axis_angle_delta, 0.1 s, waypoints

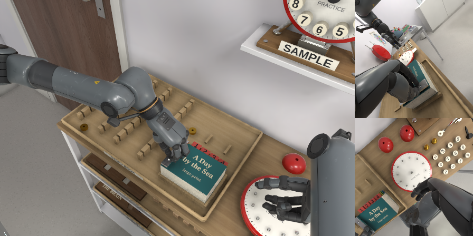R 534 -314 168, -28 81 -52, 16 -50 -85, 45, tips 17 16 123, 26 78 125, 6 78 124, -13 40 66. L 500 -59 102, 8 -4 -100, -13 99 -5, 5, tips 16 -36 123, 24 -57 123, 6 -59 125, -14 -42 57. Base. Camera 193 -340 727, 50 43 -75, 67 -74 2

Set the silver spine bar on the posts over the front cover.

right position: -0.1 0.0 0.0; gripper: 4.5; thumb: 0.0 0.0 0.0; index: 0.0 0.0 0.0; middle: 0.0 0.0 0.0; ring: 0.0 0.0 0.0
left position: 0.0 0.0 -0.1; gripper: 0.0; thumb: 0.2 -1.3 -0.5; index: 0.0 0.5 -0.2; middle: 0.0 0.8 -0.4; ring: 0.0 0.0 0.1
base: 0.0 0.0 0.0
